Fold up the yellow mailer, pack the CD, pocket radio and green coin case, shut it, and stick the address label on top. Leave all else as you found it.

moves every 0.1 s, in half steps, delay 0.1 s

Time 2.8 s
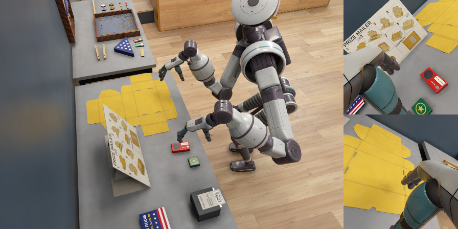C546 R493792612500600500400500505119t521486652i530630654m506630655e581831619 L523776472500600500600500494119t521514652i530370654m506370654e638790459

hold
B496500503
B484500512
B468499525
B453498536
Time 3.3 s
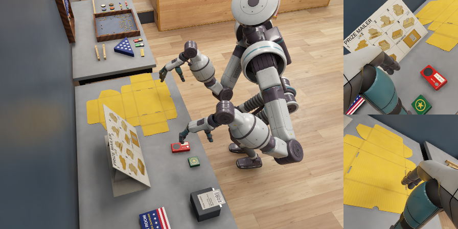C546 R495793609501600500400501503119t521486652i530630654m506630655e583831619 L528777469501600500600499496119t521513652i530370654m506370654e642790459

B442497544
B437496547
B439496547
B446497541
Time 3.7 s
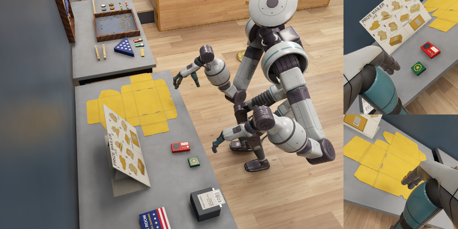C546 R522792591500600500400500491119t521486652i530630654m506630655e604831612 L571776457500600501600500508119t521514652i530370654m506370654e680790460

B457498533
B472499522
B488499510
hold
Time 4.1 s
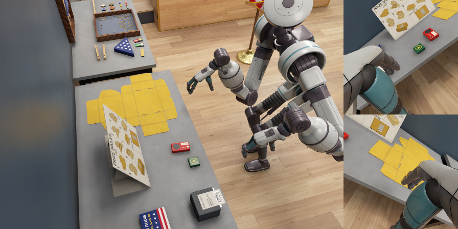C546 R540792582499600500401499483119t521486652i530630654m506630655e623831609 L601776451499600501599501516119t521514652i530370654m506370654e714790464

hold
hold
hold
hold
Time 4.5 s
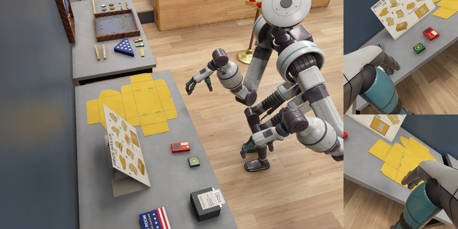C546 R538793582500600500401500483119t521486652i530630654m506630655e623831609 L599776452501600501599499516119t521514652i530370654m506370654e714790464

hold
hold
hold
hold
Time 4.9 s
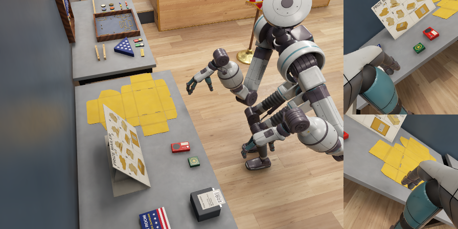C546 R539792582500600500401500483119t521486652i530630654m506630655e623831608 L599776452500600501599500516119t521514652i530370654m506370654e714790464

hold
hold
R498500498500498500500
R495498495502496502500
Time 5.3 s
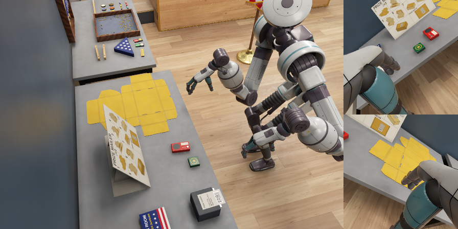C546 R539792582500600500401500483119t521486652i530630654m506630655e623831608 L600776452500600501599500516119t521514652i530370654m506370654e714790464

R491496493501494504500e486502514
R487496490503492506500e479504521
R483496488503488508500e474506529
R480494485505486509500e470504528
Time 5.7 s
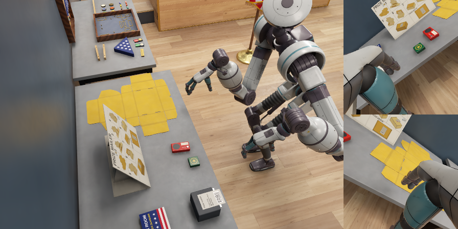C546 R537792580497600502402497478119t521486652i530630654m506630655e621832611 L600776452500600501599500516119t521514652i530370654m506370654e714790464

R476492483505484509500e463502533
R474492480505482511500e458502539
R473496478507480511500e455504546
R471496478507478511500e451502550
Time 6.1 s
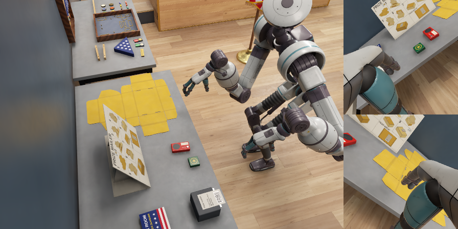C546 R532790577489599505406492467119t521486652i530630654m506630655e613832617 L600776452500600501599500516119t521514652i530370654m506370654e714790464

R469496478507476511500e446498555
R468500480509474511500e443496561
R468502482509474511500e439492566
R466504483511474510500e436486572
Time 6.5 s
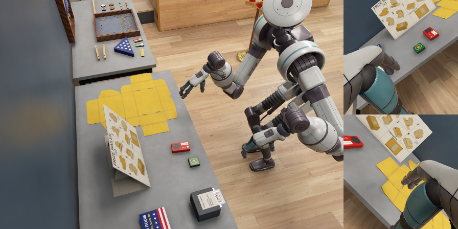C546 R525790572480598510414488451119t521486652i530630654m506630655e603832628 L600776452500600501599500516119t521514652i530370654m506370654e714790464

R463508487511472508500e433480576
R463510491511472506500e433476580
R462514497510472503500e434472584
R461516505510474501500e434466588
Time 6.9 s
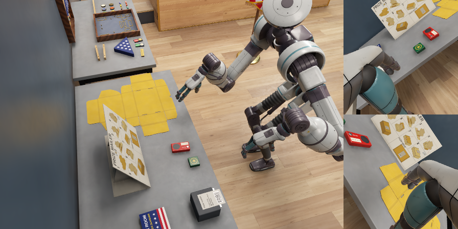C546 R518791570473595515425489435119t521486652i530630654m506630655e589828643 L600776452500600501599500516119t521514652i530370654m506370654e714790464

R460518513512476500500e435460592
R457522522512478500500e437456594
R456520528510478497500e439450597
R454522538511480493500e443444597
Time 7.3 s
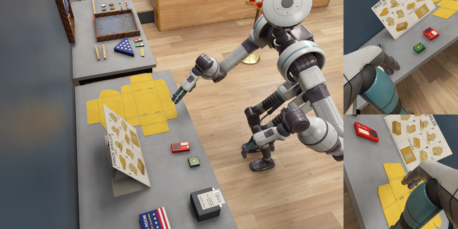C546 R510795573470593519436495423119t521486652i530630654m506630655e576820660 L600776452500600501599500516119t521514652i530370654m506370654e714790465

R453518548509482491500e448438598
R454518558508486489500e454434599
R453516566508490487500e460432600
R452510572506492487500e465428598
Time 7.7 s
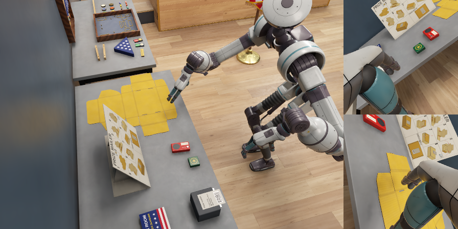C546 R501799583473593523445505417119t521486652i530630654m506630655e565808680 L600776452500600501599500516119t521514652i530370654m506370654e714790464

R453504578504494486500e471426597
R456502585502496486500e479426596
R458496589502500484500e485424593
R459492593500502484500e492424590
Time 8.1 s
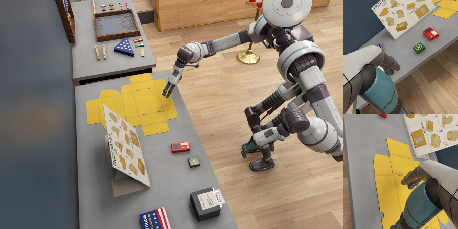C546 R492801599480594526449513415119t521486652i530630654m506630655e559793698 L600776452500600501599500516119t521514652i530370654m506370654e714790464

R461486594498504486500e496426586
R465482594496506485500e503430583
R469478593494508485500e508434576
R472472591494508487500e512436572
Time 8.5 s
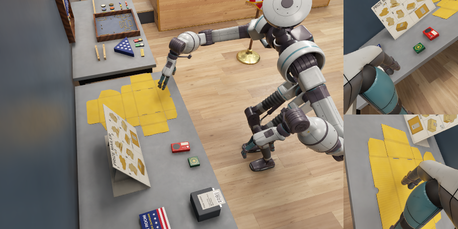C546 R485798618491596526448518417119t521486652i530630654m506630655e558778715 L600776452500600501599500516119t521514652i530370654m506370654e714790464

R474472587493510489500e515440567
R477472582491510489500e518444563
R479472578491510491500e519448557
R484472573491510491500e519454551
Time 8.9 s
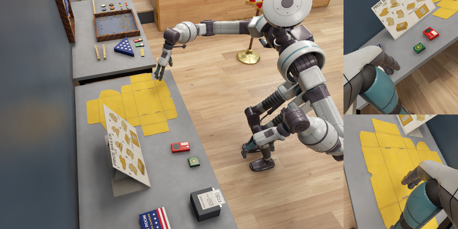C546 R481793635500598521444518419119t521486652i530630654m506630655e561766729 L600776452500600501599500516119t521514652i530370654m506370654e714790465

R487472567491510493500e520460545
R488472559491510495500e521464541
R491476553493508495500e520470535
R492478545495508495500e516472528
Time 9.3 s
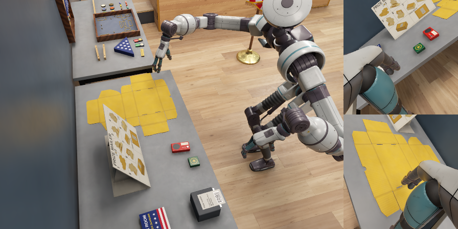C546 R478787647506599515439515422119t521486652i530630654m506630655e565758738 L600776452500600501599500516119t521514652i530370654m506370654e714790464

R493480537495506495500e515476524
R494484529494506497500e511482520
R497490524e510488515
R500494514
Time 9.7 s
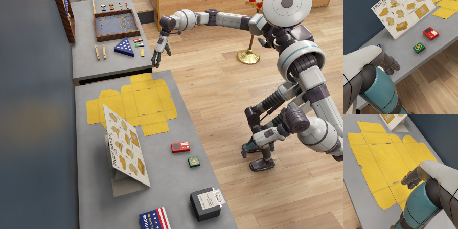C546 R477783655509599511436514424119t521486652i530630654m506630655e568753743 L600776452500600501599500516119t521514652i530370654m506370654e714790464

R499496506
hold
hold
hold
hold
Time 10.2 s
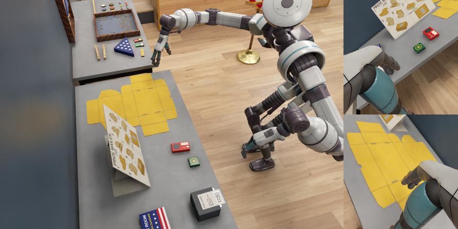C546 R477783656509599511436514424119t521486652i530630654m506630655e569752745 L600776452500600501599500516119t521514652i530370654m506370654e714790464

hold
L496502501
L491504505502500500500
L489506509e488506498
L487506510502500500500e484508500
L482508512504500501500e482510500
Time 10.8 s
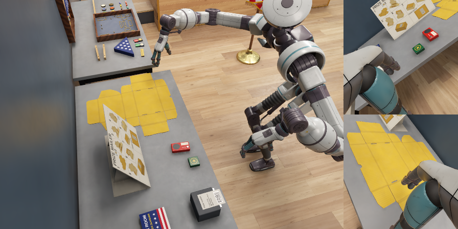C546 R477783656509599511436514424119t521486652i530630654m506630655e569752745 L598777453500600502599499516119t521514652i530370654m506370654e713790464

L478508513e480506497
L474512517504500499500e476508495
L471510520506500499500e474508495
L467512524506502501500e472510496
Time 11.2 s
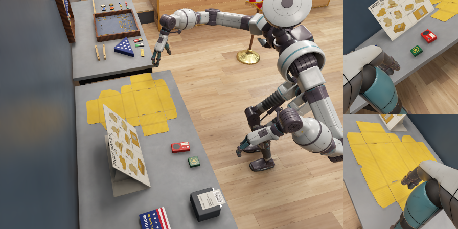C546 R477783656509599511436514424119t521486652i530630654m506630655e569752745 L593779456501600504599498516119t521514652i530370654m506370654e709791464

L464512527506502501500e470510496
L462512529506502501500e464512497
L460512531506500499500e464512495
L457514533506500499500e460512497
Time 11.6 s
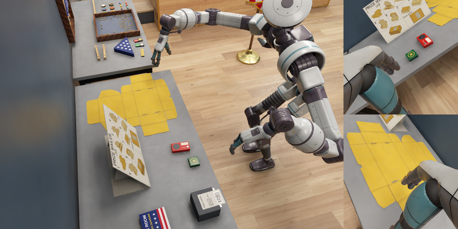C546 R477783656509599511436514424119t521486652i530630654m506630655e569752745 L586781461501600509599498515119t521514652i530370654m506370654e703793463

L455512536506502499500e456512496
L452512540506502501500e452512498
L450512542506502501500e452510496
L449510546506500499500e450506495
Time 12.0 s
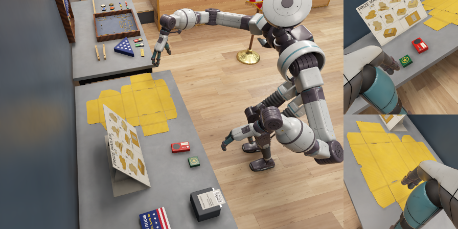C546 R477783656509599511436514424119t521486652i530630654m506630655e569752745 L577784469502599513599496514119t521514652i530370654m506370654e694795462

L449508548506502499500e448504495
L449508550506502499500e446504497
L447508549504504499500e446506497
L445506551504504501500e444504498
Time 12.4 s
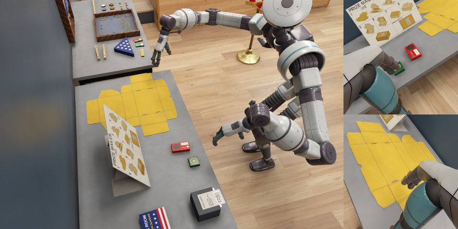C546 R477783656509599511436514424119t521486652i530630654m506630655e569752745 L567786479505599516599493513119t521514652i530370654m506370654e684795460

L444506553504506501500e444504498
L444506555506506501500e441504500
L444504555506508501500
L444504557506510501500
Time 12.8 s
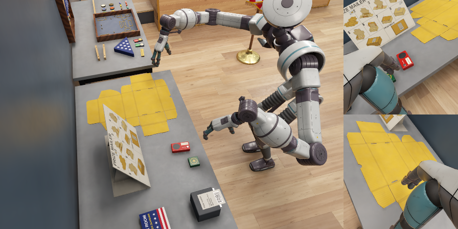C546 R477783656509599511436514424119t521486652i530630654m506630655e569752745 L556787490506598519599492509119t521514652i530370654m506370654e672795459

L444504559504512503500
L441502561504512503500e437498506
L441500563504514503500e437492504
L443498563504514503500e437488504
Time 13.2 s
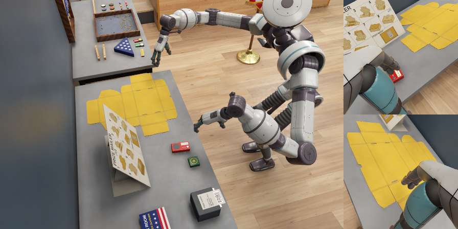C546 R477783656509599511436514424119t521486652i530630654m506630655e569752744 L545788502508598521600492500119t521514652i530370654m506370654e659795460

L447498563504514503500e439488506
L449496562502514502500e439484506
L449496562500514502500e439480504
L451494562500512502500e439476504
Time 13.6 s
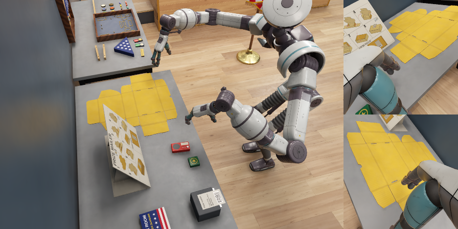C546 R477783656509599511436514424119t521486652i530630654m506630655e569752745 L534787514509597521599493490119t521514652i530370654m506370654e646792461

L456496561500512500500e441474504
L458494559498512502500e445472505
L460494555498512502500e447470505
L463492551496512501500e449468505
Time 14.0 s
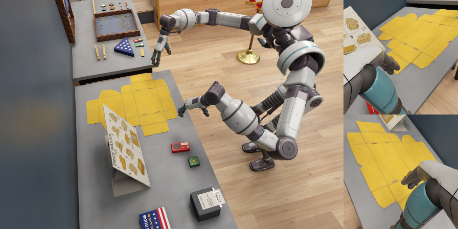C546 R477783656509599511436514424119t521486652i530630654m506630655e569752745 L525786526511598518598492482119t521514652i530370654m506370654e633786462

L465494550496510501500e451466505
L466494546496510501500e453464506
L470496542496508501500e457462504
L473494539494508501500e459462505
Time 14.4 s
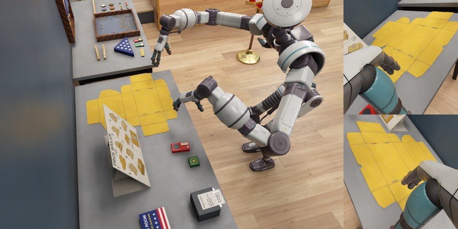C546 R477783656509599511436514424119t521486652i530630654m506630655e569752745 L518785536512598514596491474119t521514652i530370654m506370654e623779463

L475496537494508501500e461462505
L475494533494508501500e463462505
L476496529494506499500e467462504
L478496525492504501500e469462504
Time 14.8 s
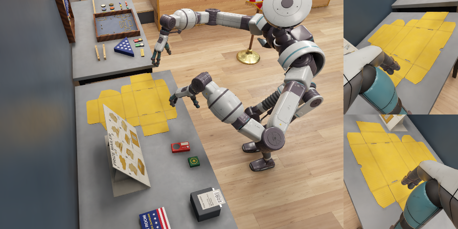C546 R477783656509599511436514424119t521486652i530630654m506630655e569752745 L513784543513599508595490470119t521514652i530370654m506370654e615772464

L481498522492504501500e473464504
L483498518494504501500e477468503
L484496514494504501500e479468503
L486498512494504501500e481472504
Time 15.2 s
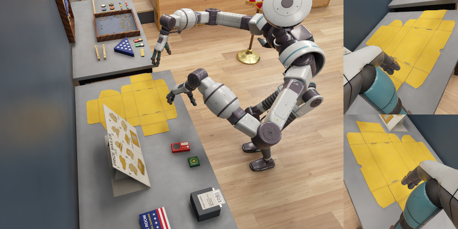C546 R477783656509599511436514424119t521486652i530630654m506630655e569752745 L509784547513599503594488468119t521514652i530370654m506370654e609764465

L486496512494504501500e481472504
L488498511496502499500e483476504
L491498509496502499500e488478502
L491498505496502499500e490480503
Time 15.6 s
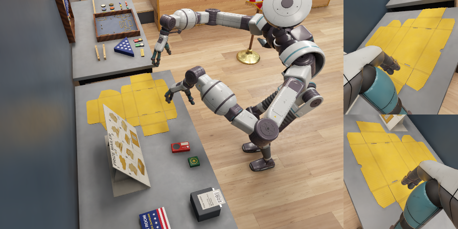C546 R477783656509599511436514424119t521486652i530630654m506630655e569752745 L507783549513599498593487466119t521514652i530370654m506370654e605759466

L494498503e492482501
L494498503498500502500e494486501
L496498501498500502500e496488499
L498498502
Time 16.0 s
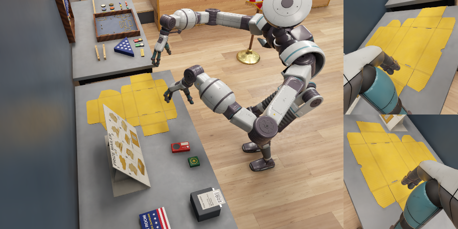C546 R477783656509599511436514424119t521486652i530630654m506630655e569752745 L505783549513599496593486466119t521514652i530370654m506370654e603755467

hold
hold
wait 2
Li499500500m500506500
Li496500500m500535495
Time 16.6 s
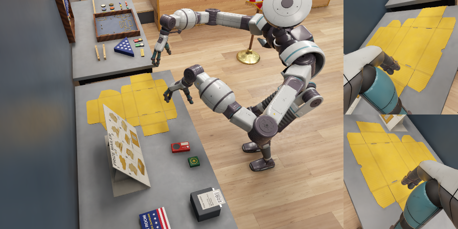C546 R477783656509599511436514424119t521486652i530630654m506630655e569752745 L505783549513599495593486466119t521514652i530370654m506370654e603754467

Li494500499m501564471
Li493500499m502561449
Lm503535448
hold
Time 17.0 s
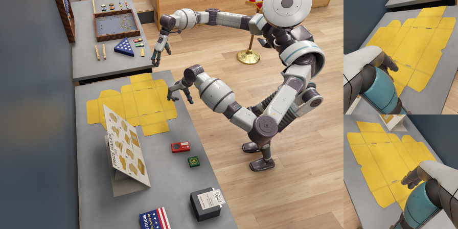C546 R477783656509599511436514424119t521486652i530630654m506630655e569752745 L505783549513599495593486466088t521514652i523371653m507440613e603754467

hold
Lm500501497
hold
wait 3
Ri498500500m500488500
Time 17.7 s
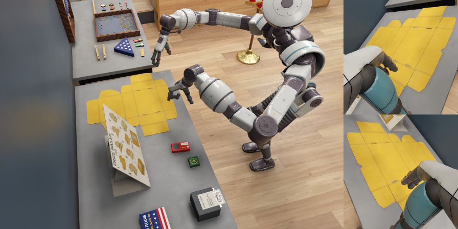C546 R477783656509599511436514424119t521486652i530630654m506630655e569752745 L505783549513599495593486466086t521514652i521370653m508446593e603754467

Ri495500500m500458491
Ri493500499m501434464
Ri494500499m502443446
Rm501471456
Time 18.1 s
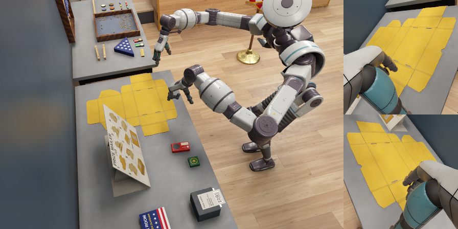C546 R477783656509599511436514424093t521486652i524629653m508571630e569752745 L505783549513599495593486466086t521514652i521370653m508446593e603754467

Rm501493476
Rm501498490
hold
hold
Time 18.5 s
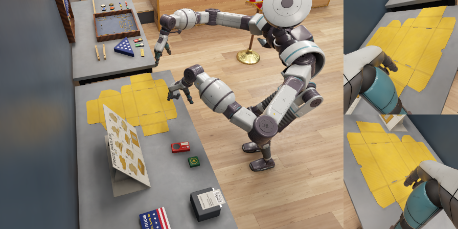C546 R477783656509599511436514424085t521486652i522629653m508555594e569752745 L505783549513599495593486466086t521514652i521370653m508446593e603754467

hold
hold
R476530487498494500500t500502500i500491502 L472530500500508500500t500498500i500509502
R453560474498486500500t500505501i500488502 L446560499500516500500t500495501i500512502
R436584465500482498500t500508501i500487501 L426584496498520498500t500492501i500513501
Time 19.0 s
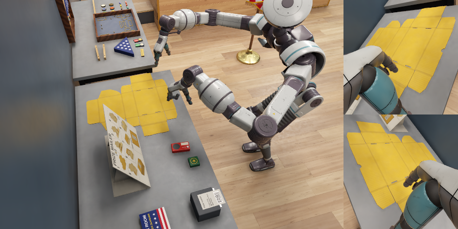C546 R475786654508599510438513423081t522488652i522624654m508554593e568753744 L502786550513599495592486463081t522512652i521376654m508446593e602755467

R434584467500482500500t500509501i500489500 L426584496498518500500t500491501i500511500
R447584473500486500500t500510500i500490500e471528448 L440586498500516500500t500490500i500510500
R462588479500488502500t500510500i500490498e480530457 L456588498500512502500t500490500i500510499
R480592487t500510500i500489493e494536473 L474592499499508504500t499490500i500510493
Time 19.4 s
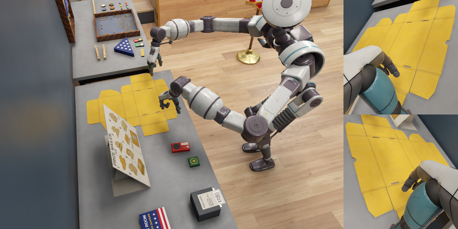C546 R463803648509599511448514416061t522500653i522608654m508554593e561760732 L489803549514599493586485452061t522500653i522391654m508446593e596762474

R491596495t499510500i501490487e502538486 L488596498t500490500i502510488
R498564500t500510496i503491484 L496566499t500490497i502509484
R500526500t501511490i501497492 L500528500t501489490i501504492
R500498500500500502500t502510484i501497494 Lt502489483i501504493
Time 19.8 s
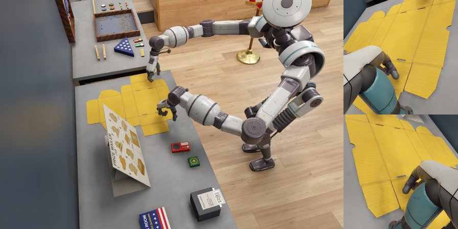C546 R461818647508599512449514415040t522513651i524594638m508554593e560766728 L486818549512599492585486450041t522487651i524406639m508446593e596769477

Rt502507487i501497498 Lt502491484i501503497
Rt501504491 Lt501496491
Rt500502499i500501500 Lt500500499
R500502502t500503499i500497499m500500498 Lt500498501i500503499m500500498
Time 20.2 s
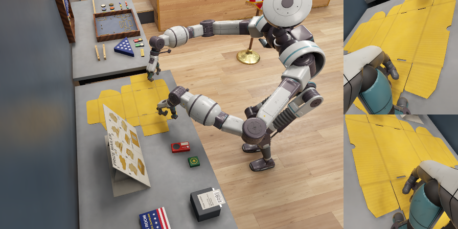C546 R461818647507599512449514415029t524523635i525591636m508554593e560766728 L487818549512599492585486450029t524476635i525409635m508446593e597769477

Rt500500499i500500499m500501500 Lt500500499i500500499m500500499
Rt500500499i500499499 Lt500500499i500501500
Rt500502499i500498499m500500499 Lt500499498i500499501m500500501
Rt501505499i501495499m500499496
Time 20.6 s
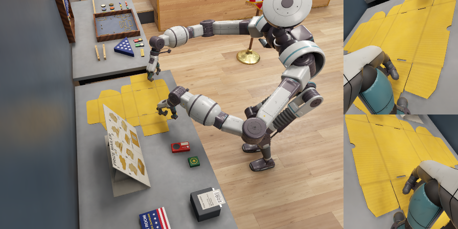C546 R461818647507599512449514415028t524524635i525590634m508555593e560766728 L487818549512599492585486450028t524476634i525410635m508446592e597769477

Rt501505499i501495499 Li500499500
Rt500500499i499503501m500500502
Rt500498499
hold
